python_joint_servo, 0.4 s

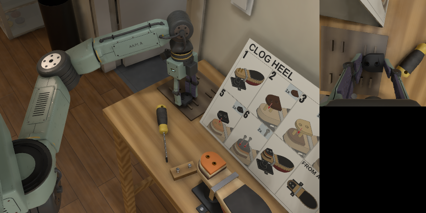R joints -71 91 75 87 -100 -100 52, 726 227 839, 3 -18 -98, -94 -35 4, 51. Torso joints 557. Base. Camera 319 -461 1691, 28 60 -75, 91 -42 0
arm.servo_j([-1.246, 1.588, 1.317, 1.514, -1.744, -1.744, 0.905])
arm.gripper.move(0.051)
torso.move(0.557)
base.move(0.000, 0.000, 0.000)

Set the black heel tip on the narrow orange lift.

arm.servo_j([-1.285, 1.709, 1.239, 1.761, -1.738, -1.691, 0.442])
arm.gripper.move(0.045)
torso.move(0.555)
